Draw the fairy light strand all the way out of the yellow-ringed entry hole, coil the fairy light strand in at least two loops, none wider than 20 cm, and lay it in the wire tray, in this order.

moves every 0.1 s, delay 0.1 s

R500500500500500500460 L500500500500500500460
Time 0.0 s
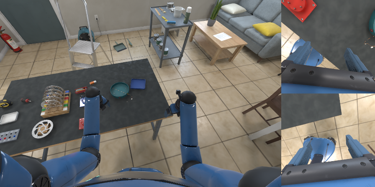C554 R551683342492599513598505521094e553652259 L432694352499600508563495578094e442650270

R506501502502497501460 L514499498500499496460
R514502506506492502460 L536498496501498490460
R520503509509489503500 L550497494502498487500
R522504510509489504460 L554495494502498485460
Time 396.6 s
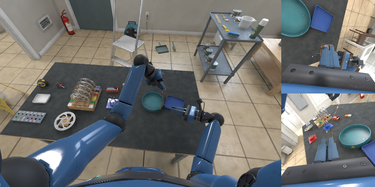C553 R544660342412523540546530584008e556650250 L532643369560580493579439488002e469626304

R485469483507491503500 L476473495490492488500
R485468485507491503500 L477474495490493488500
R485468486508491503500 L478473495491493488500
R485467486508491503500 L477473496491493488500
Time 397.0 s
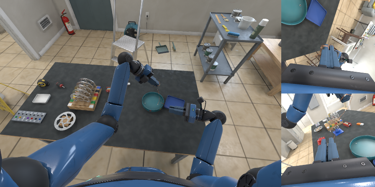C553 R537646335406516530533521592008e555650248 L522631367574566491567426507002e461629304

R485466487508491503500 L477473496490493488500
R484466487508491503500 L477473495490493488500
R483466488507491503500 L476473495491492489500
R483465488507491503500 L476473496491492489500
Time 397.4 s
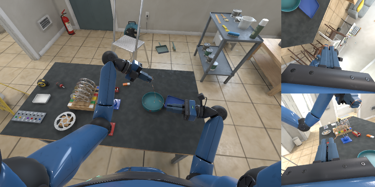C553 R530632329402509519520511597008e555650249 L511619365586550492551418525002e453631302

R484464489508491503500 L477473497491493488500
R485467490507492503500 L478475497491494489500
R491480493504495502500 L486485498495496493500
L496495499
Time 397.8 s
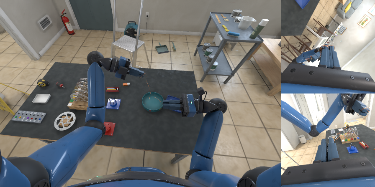C553 R523617325400504508508501600008e556650253 L501608364593535496534415541002e446633301

R501499500
hold
hold
hold
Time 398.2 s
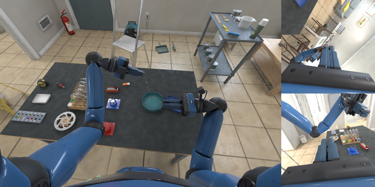C553 R523617325400504507507500600008e556650254 L501608363594534496533415541002e445634300

hold
L499500501
hold
hold
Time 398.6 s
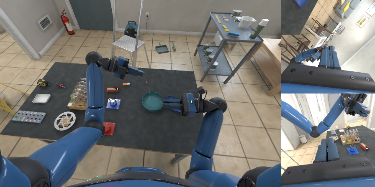C553 R523617325400504507507500600008e556650254 L501608364594534496533415541002e445634300

hold
hold
hold
hold
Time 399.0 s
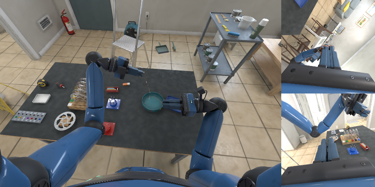C553 R523617325400504507507500600008e556650254 L501608364594534496533415541002e445634300

hold
hold
hold
hold
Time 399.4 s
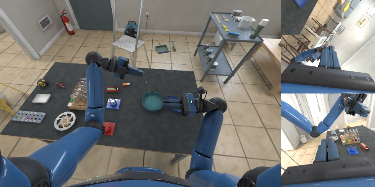C553 R523617325400504507507500600008e556650254 L501608364594534497533415541002e445634300

hold
hold
hold
hold
